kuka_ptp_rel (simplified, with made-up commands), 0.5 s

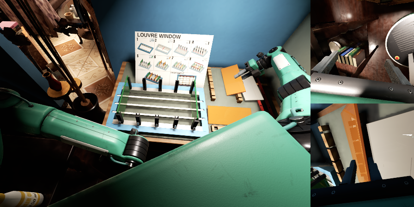R joints 34 60 -21 28 97 -87 -21, 502 -754 56, 28 50 -82, -40 -72 -57, 28. L joints 77 4 -120 123 -111 100 -97, 298 65 90, 16 46 -87, -66 -61 -44, 110. Torso joints 793. Base. Head -24 55. Camera 121 -32 712, 52 -22 -83, -40 -92 0

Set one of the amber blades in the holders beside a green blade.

R: PTP_REL {A1 -2.51, A2 1.07, A3 1.01, A4 4.39, A5 1.12, A6 0.50, A7 2.82}
